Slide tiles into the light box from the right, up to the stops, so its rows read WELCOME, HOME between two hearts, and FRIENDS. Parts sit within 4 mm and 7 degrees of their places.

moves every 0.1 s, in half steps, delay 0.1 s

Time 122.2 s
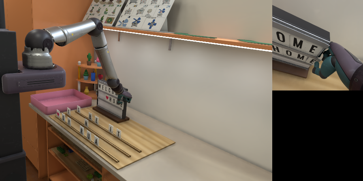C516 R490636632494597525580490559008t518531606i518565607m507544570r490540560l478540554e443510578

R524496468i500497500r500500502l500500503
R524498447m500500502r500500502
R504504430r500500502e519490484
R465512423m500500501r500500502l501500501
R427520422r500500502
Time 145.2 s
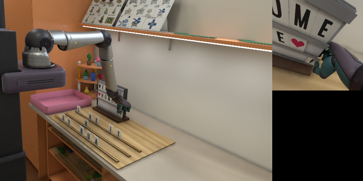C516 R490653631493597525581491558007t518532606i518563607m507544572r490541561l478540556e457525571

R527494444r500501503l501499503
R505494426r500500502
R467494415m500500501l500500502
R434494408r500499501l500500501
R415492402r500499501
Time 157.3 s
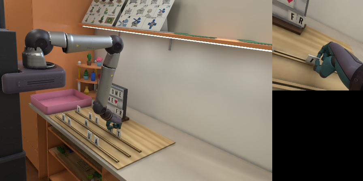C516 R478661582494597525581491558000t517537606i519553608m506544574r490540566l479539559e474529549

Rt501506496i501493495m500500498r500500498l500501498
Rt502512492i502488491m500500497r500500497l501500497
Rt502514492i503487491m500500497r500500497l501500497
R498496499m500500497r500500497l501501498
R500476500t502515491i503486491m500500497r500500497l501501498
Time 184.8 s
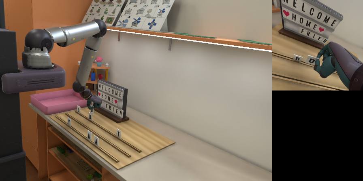C516 R449642610493597524581491558000t517538606i519552608m507545563r490542556l478542551e452511573

R641520494
R639532494
R636540497
R634542503
R631536522
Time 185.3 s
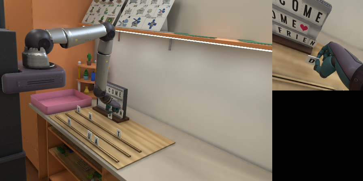C516 R478649610493597524581491558000t517538606i519552608m507545563r490542556l478542551e464516562

R624526539
R602514552
R577506552
R541500538
hold
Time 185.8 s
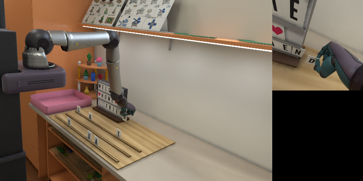C516 R499653620493597524581491558000t517538606i519552608m507545563r490542556l478542551e468525559

hold
hold
R500498497
R498498499502500501500
R496498502505500504500
R491498508507502504500
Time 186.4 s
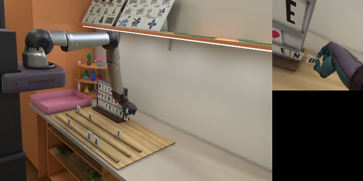C516 R499653621493597525581491558000t517538606i519552608m507545563r490542556l478542551e468525558

R484498516507502504500
R478496520
R474496525
R472498526
R471498531
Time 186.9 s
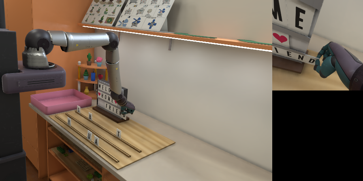C516 R495653625491596528582491557000t517538606i519552608m507545563r490542556l478542551e466526561

R471498531
R473498529
R478498523
R486498514
hold
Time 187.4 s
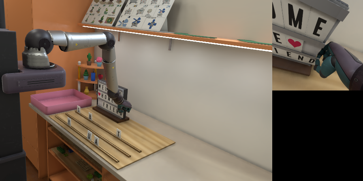C516 R490653632491596528582491557000t517538606i519552608m507545563r490542556l478542551e461526566

hold
Rt504515491r500501500
hold
Rt503512494i503488491
Rt500504498i501496497r500499500
R500498497t500499500i500501500
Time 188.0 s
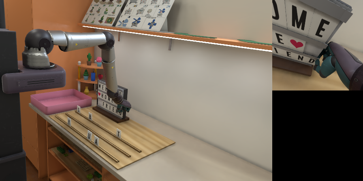C516 R490653632491596528582491557000t518538606i519551608m507545563r490543556l478542551e461526566

Rt500497500i500503500
Rt499494500i499505500
Rt500491501i499511499m500499505r500499504l501499503
Rt500496500i499508500m500498507l500499503
Rt501500500m500499509r500499507l501498506
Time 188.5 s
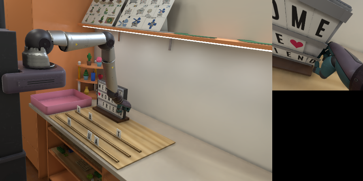C516 R490653632491596528582491557008t517530607i518562608m507543567r490541559l478541553e461526566

R502498494t500502499l500499503
R517496477m500501504
R529494456r500500502l500500502
R515490436498500499500r500500502
R482488425r500500502
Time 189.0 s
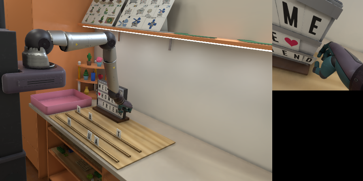C516 R493652626492596528582490557006t517532606i518562608m507544573r490541564l478539558e465525562

R438486424497498497500m500500501l501500502
R408484430495498496500
R383486453
R372488484496500499500
R371492519
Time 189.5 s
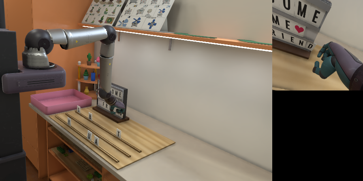C516 R474649614493596525581490558006t517532606i518562608m507544574r490541566l479539559e461517565

R376496547
R380498564
R384500569e421508562
R384498572e421512556
R384500572
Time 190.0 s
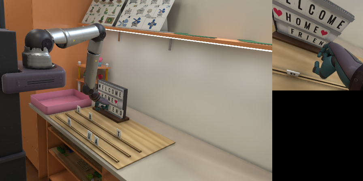C516 R449649627493597525581491558006t517532606i518562608m507544574r490541566l479539559e445517579

R384498572
R384500572
R386502573
R389506569
R406514559
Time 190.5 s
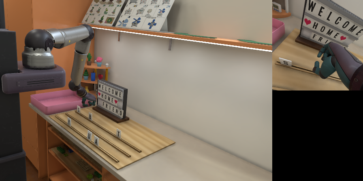C516 R424650643493597525581491558006t517532606i518562608m507544574r490541566l479539559e426520588

R426518545
R458514525
R481506510
hold
hold
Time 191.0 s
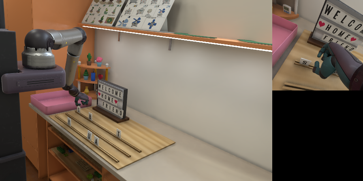C516 R414652649493597525581491558006t517532606i518562608m507544574r490541566l479539559e419525591

hold
R492516506
R483534514
R480550517
R484548516
